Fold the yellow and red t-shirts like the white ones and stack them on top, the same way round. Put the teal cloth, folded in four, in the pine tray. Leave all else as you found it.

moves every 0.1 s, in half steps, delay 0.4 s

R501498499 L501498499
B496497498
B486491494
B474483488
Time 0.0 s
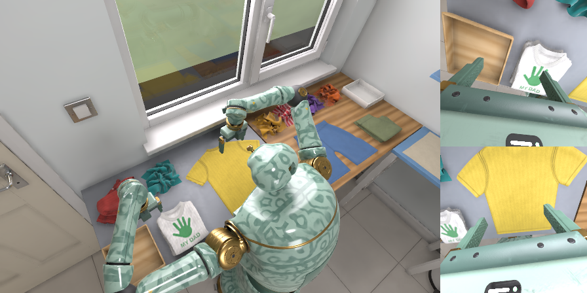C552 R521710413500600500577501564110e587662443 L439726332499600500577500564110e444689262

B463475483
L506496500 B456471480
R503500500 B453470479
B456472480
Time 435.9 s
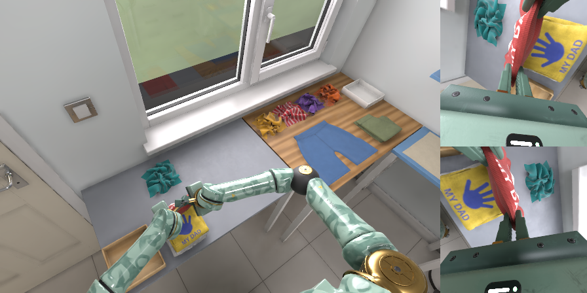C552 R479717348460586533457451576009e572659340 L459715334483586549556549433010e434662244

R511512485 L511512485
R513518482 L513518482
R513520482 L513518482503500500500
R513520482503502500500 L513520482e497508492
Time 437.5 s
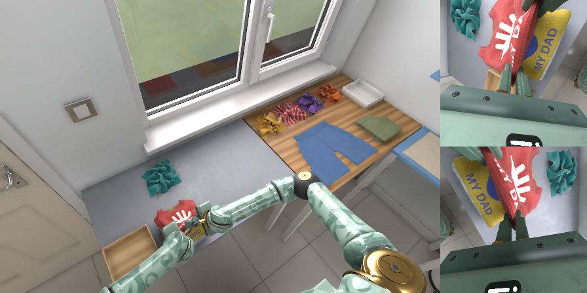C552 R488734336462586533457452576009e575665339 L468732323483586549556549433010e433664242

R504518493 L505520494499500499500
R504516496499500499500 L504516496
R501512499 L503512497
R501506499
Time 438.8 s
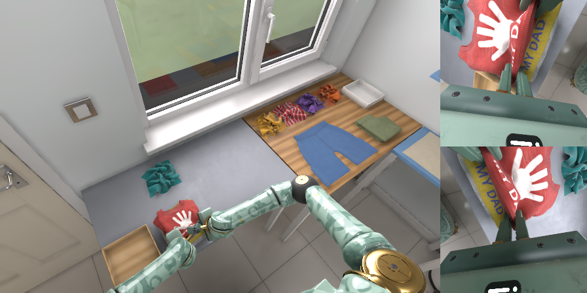C552 R490743334463588530456455577009e575668337 L470742320485588546556545431011e435667242

R505500491488498492506 L505500491487502491506
R505498491487496491500 L505498491485502492500
R505496491487496491507 L505496491485502492507
R505494491484496491500 L505494491485504489500
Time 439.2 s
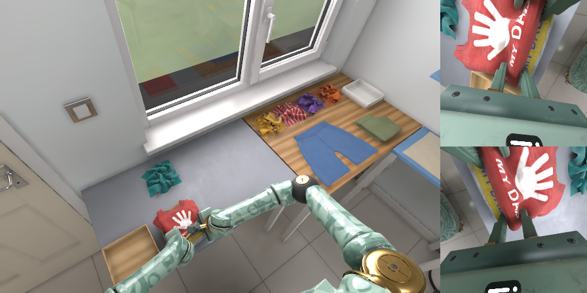C552 R491743332466591524453461579027e575668337 L471742319489591541557539428027e435667242

R507494490484498491505 L507492490485504489505
R508492488485498489500 L508492488485502489500
R509490487485496489505 L508490488484502491505
R509488487485496489500e493484505 L508490485484502491500
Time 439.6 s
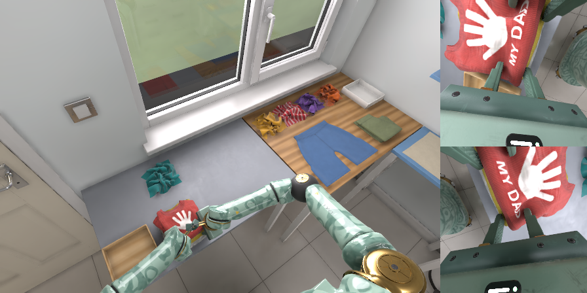C552 R492743331471595515449471581040e574667337 L472742317496595532558528424040e435665244

R511488485484498491500e493484505 L509488484487502491500
R512488481488498492500 L510488483488502492500
R513486480490498493500 L512486481490502493500
R516484479491498495500 L515482478491502495500
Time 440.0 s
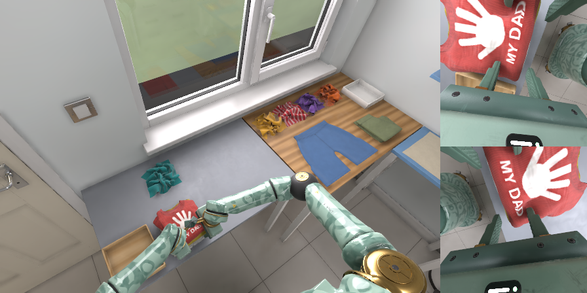C552 R494741328478598504446484583050e573665338 L473740315504598521558515420050e435664244

R516480479494498497503 L515480478496502496503e492482500
R513474480 L515474478497500497500e489480498
R512468481499500499500 L512468481
R507466490 L507466490
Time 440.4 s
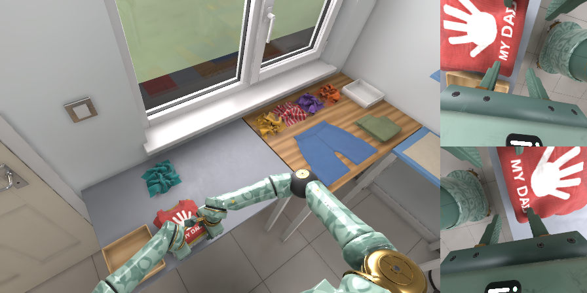C552 R496739325484599496444494583050e572662339 L476737311510599514558505418050e434662245

R503466497 L501468499
R499470501 L499470501
R497472503500500500497 L499472504500502500497
R495476506 L496474507
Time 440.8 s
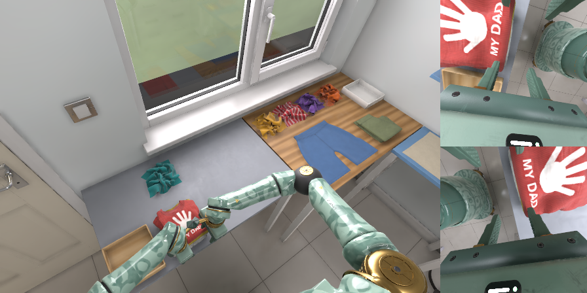C552 R499733321485599494444497583053e575660340 L479732307511599512557503418053e432658244

R495478509 L495478509
R495480509 L495482509
R496484507 L495484509
R496490504
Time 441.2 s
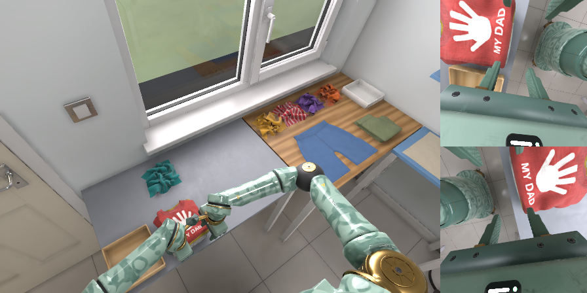C552 R498727322485599494444497583050e575656341 L478725308511599512557503418050e431655244

hold
hold
R501500499
hold
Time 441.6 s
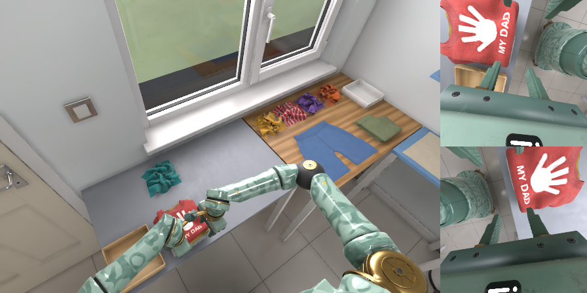C552 R497723324485599494444497583050e575654342 L477722310511599512557503418050e431653245

B501500500
B504500500
B507500500
B510500500
B513500499
L500498500 B516500499
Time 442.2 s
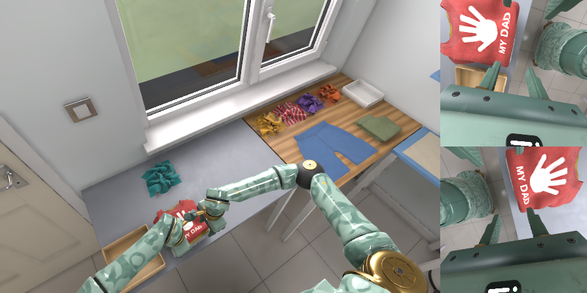C552 R497723324485599494444497583050e574654342 L477722310511599512557503418050e431652245

B519500500
B521500500
B523500499
B524500499
